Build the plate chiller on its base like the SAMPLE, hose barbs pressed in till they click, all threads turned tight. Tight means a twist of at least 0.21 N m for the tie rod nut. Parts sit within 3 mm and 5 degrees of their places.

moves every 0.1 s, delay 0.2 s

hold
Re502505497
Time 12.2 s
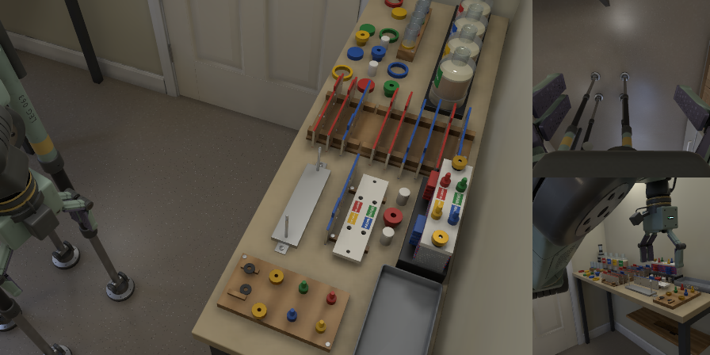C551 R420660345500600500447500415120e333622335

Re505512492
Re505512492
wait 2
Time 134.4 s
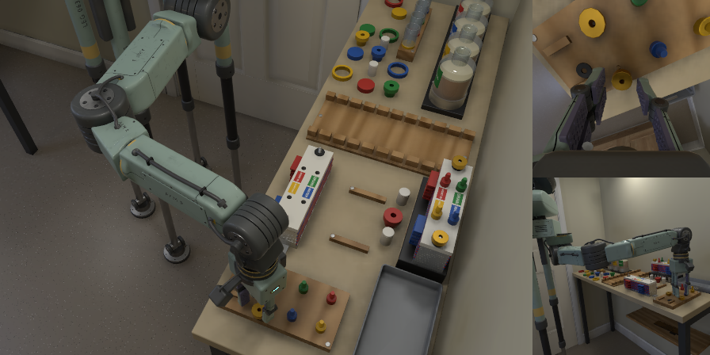C551 R493706348500600500564500423039e428655409

R500510500
R500507500
R500503500
hold
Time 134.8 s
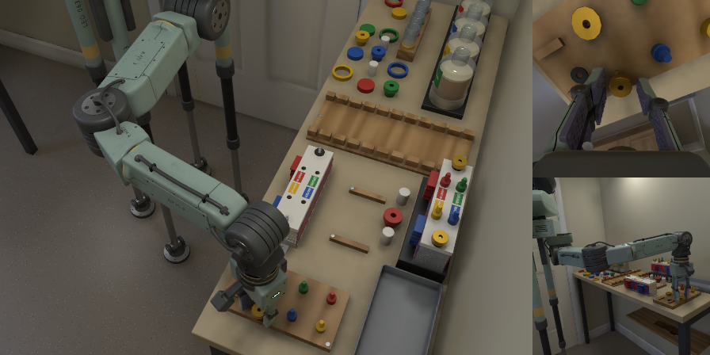C551 R494711348499600500564500423039e428658409

R500500500500500500461
hold
hold
hold
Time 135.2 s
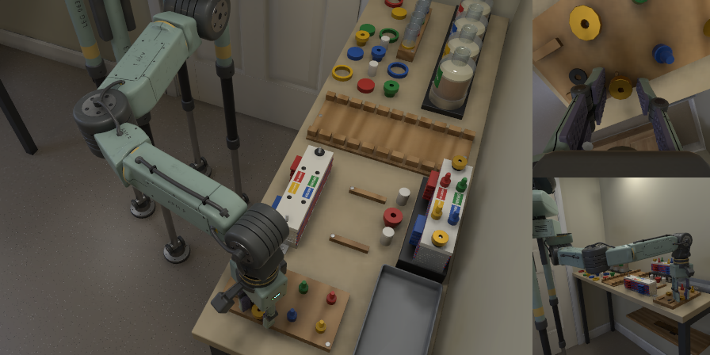C551 R494712348500600500564500423037e428658409

hold
hold
R500499501
R500492502
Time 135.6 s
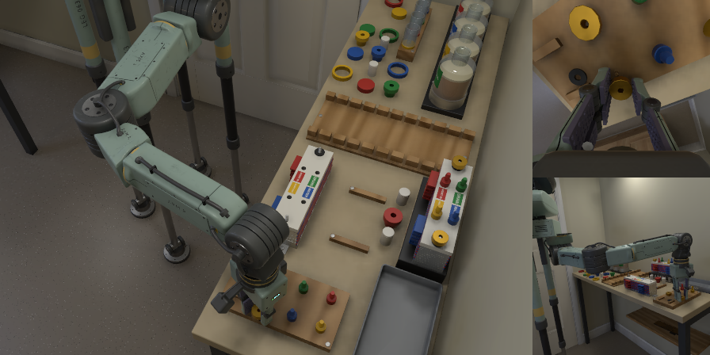C551 R494712348500600500564500423025e428658409

R502483506
R506479519e493489503
R510480532e489488505
R512480540e489490505
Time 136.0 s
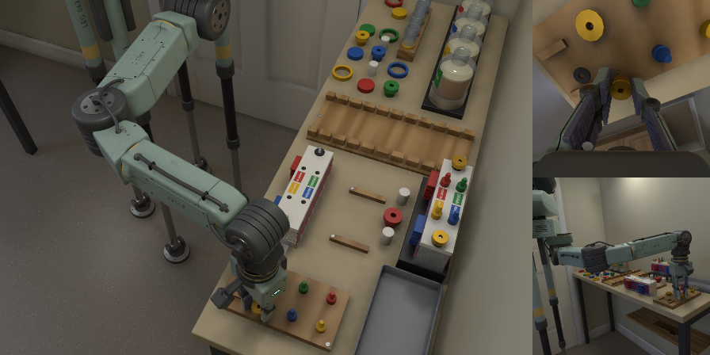C551 R494708349500600500564500423025e428656409

R513478545e490491505
R513477546e492491504
R514479546e495491503
R516482547e496481504
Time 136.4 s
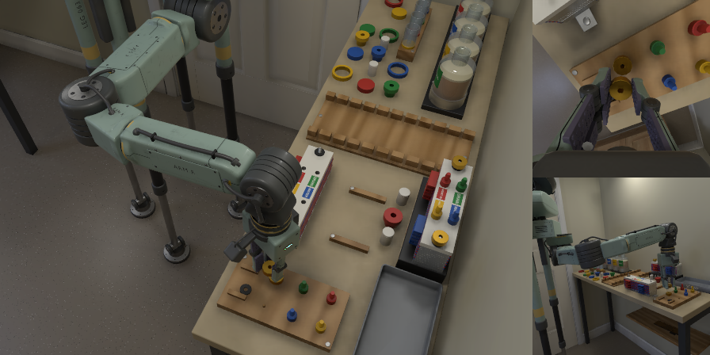C551 R499699365500600499564500423025e423652412

R517488549e499475504
R519494549e503484501
R520499548e507493498
R521501548e510496496
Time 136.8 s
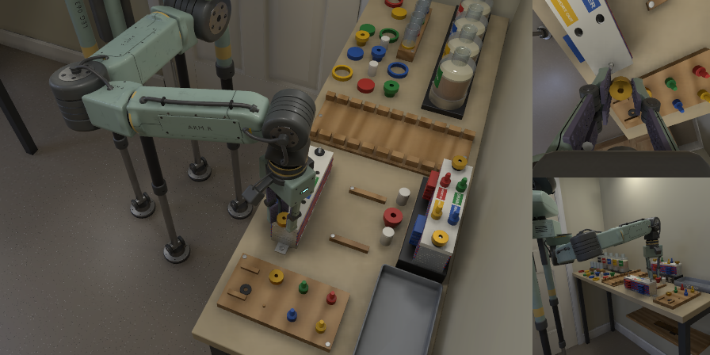C551 R506691386499600499564500423025e421644413

R520500549e513496495
R519499549e516493495
R520500549e520492494
R518500545e521493494
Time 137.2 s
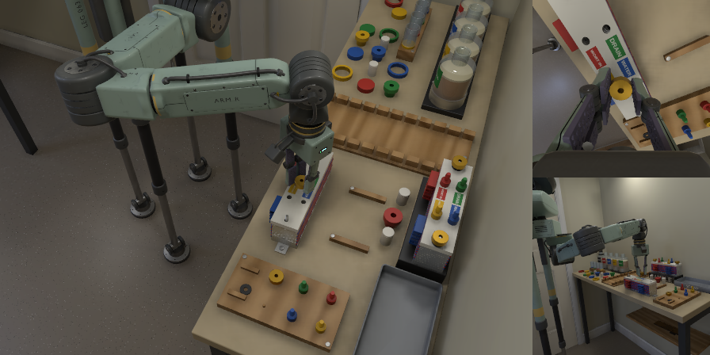C551 R515691407499600499564500423025e426641412

R516501540e522493495
R511503529
R506504516
R503505506
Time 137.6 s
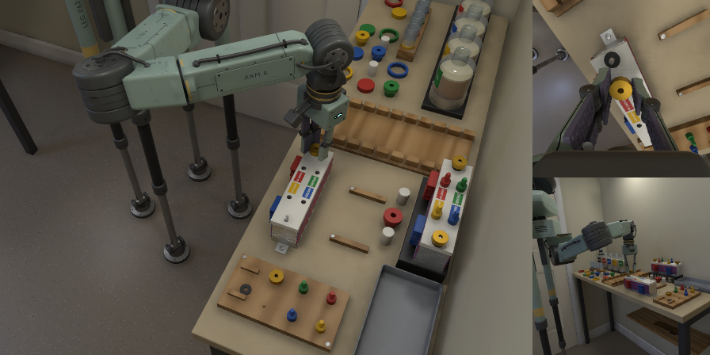C551 R523691427499600500564500423025e435637409

R501506502
R500505500
R500504499
hold
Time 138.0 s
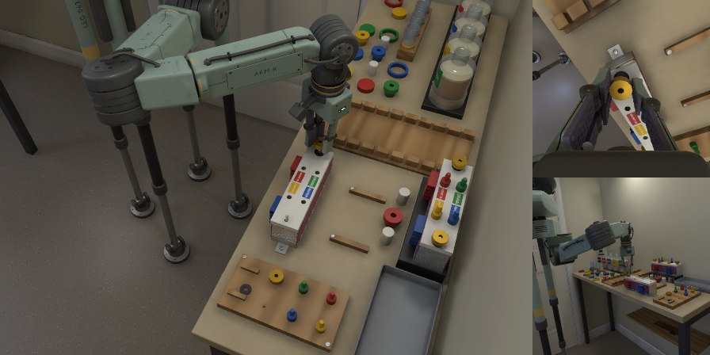C551 R525694431499600500564501423025e438638409

hold
R500500500
hold
R500501500
R499502500
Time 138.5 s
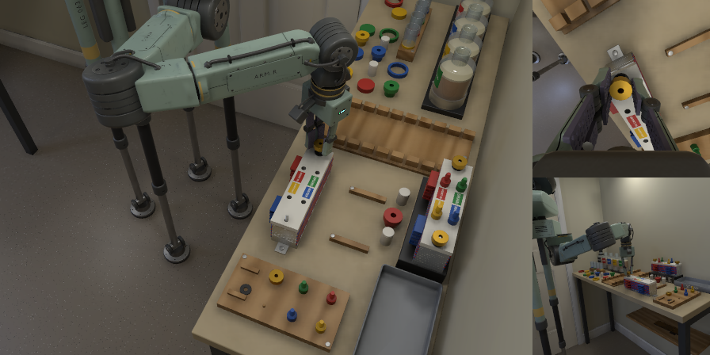C551 R525695431500600500564500423025e438638408

R499504500500496500500
R499503500500480500500
R499501500500462500500e501510498
R499500500500454500500
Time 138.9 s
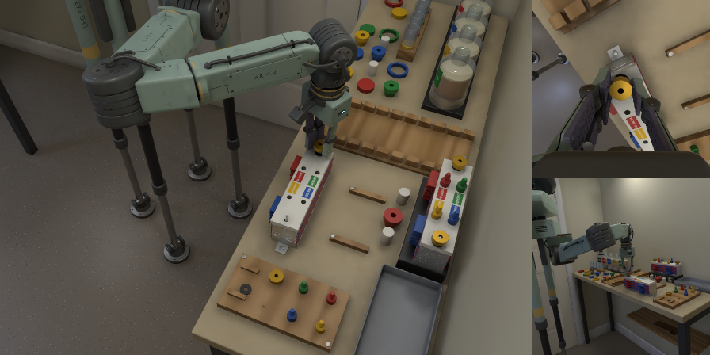C551 R525696431500600500566500425025e437639408

R499500500500452500500
R499500499500452500500e502512498
R499500499499453500500
R499500499499453500500
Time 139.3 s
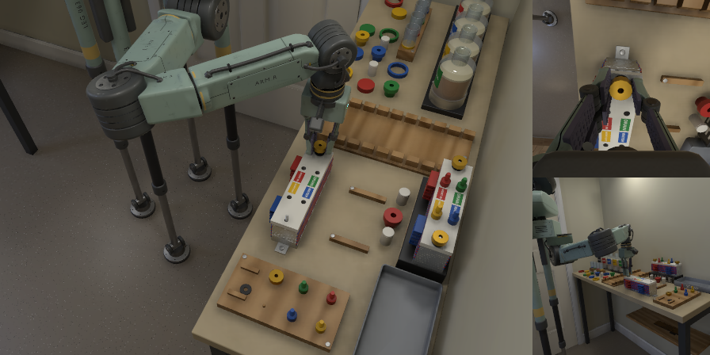C551 R525696432500600500598500479025e438645407

R499500499500453501500e503506499
R499500499500452501500e499491501
R499500499499452500500e499494501
R500500499499453500500
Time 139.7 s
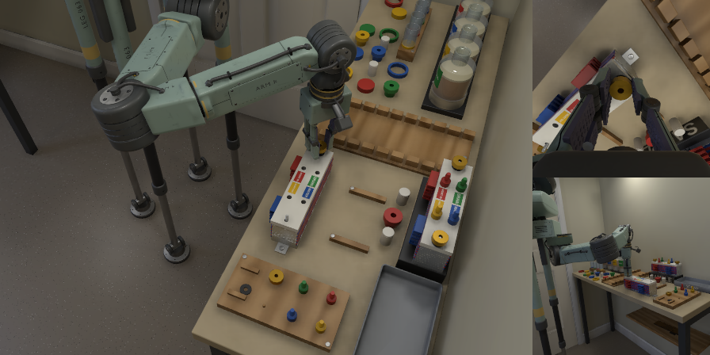C551 R525696432500600500588500548025e439650406

R500500499500453500500e503510499
R500500499500453500500
R500500499500456500500e503509499
R500501499500474500500
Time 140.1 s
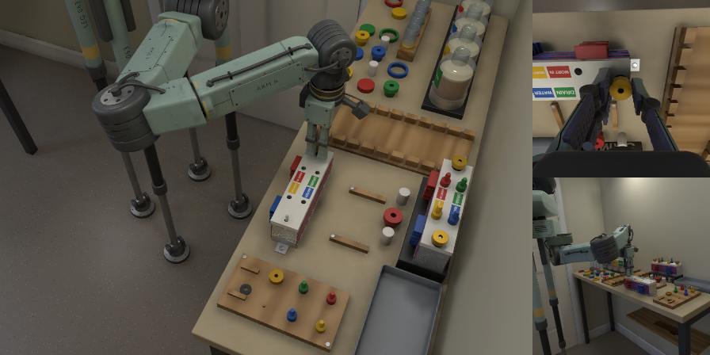C551 R525696432500600500534500594025e439651406

R500502500500494500500
R500502500500522500500
R500501499500544500500e497491501
R500501499500554500500
